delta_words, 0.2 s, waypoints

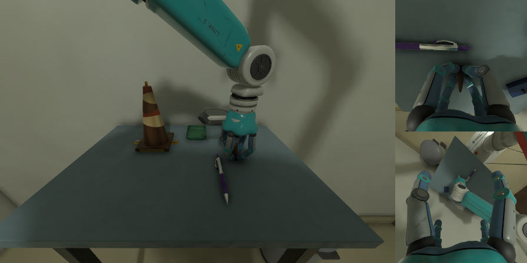R 139 -189 224, 0 100 0, -99 0 13, 126, tips 0 -73 123, 72 0 123, 0 72 123, -72 0 123. L 101 226 287, 0 100 -1, -73 1 68, 12, tips 0 12 123, 13 0 123, 0 -14 123, -13 0 123. Base. Camera 242, 0 48 88, 100 0 0

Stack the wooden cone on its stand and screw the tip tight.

L left 2 up 15 away 1 tipaway 0 close 12t500491496i485500492m500514492r514500492
